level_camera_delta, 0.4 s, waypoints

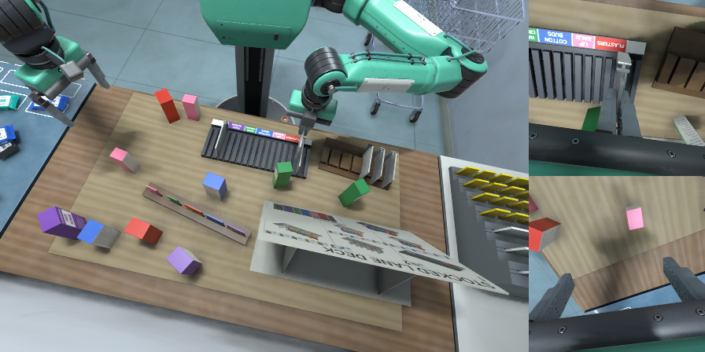R -372 474 373, 0 100 1, -41 1 -91, 110. L 151 578 389, 1 100 -1, 97 -1 -26, 3. Base. Camera 728, 6 92 39, 100 -7 0

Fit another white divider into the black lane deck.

R499501500 L358525516500495501497 B500500500
